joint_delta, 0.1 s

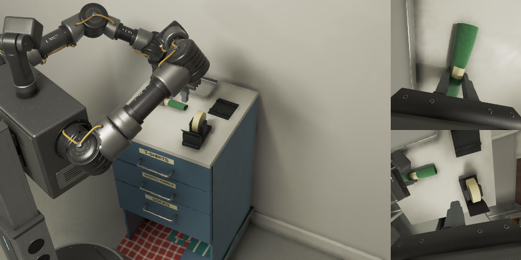R joints 117 10 -118 88 -68 27 -30, 562 -116 151, 0 0 -100, 28 -96 0, 0. L joints 101 -2 -125 67 -60 23 88, 606 59 12, 0 0 -100, -96 -27 0, 27. Torso joints 728. Base. Camera -454 -1250 1441, 50 53 -69, 71 -70 -2

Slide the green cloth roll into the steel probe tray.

R500500499498500501499500 L499499499498500500500497 B500500500
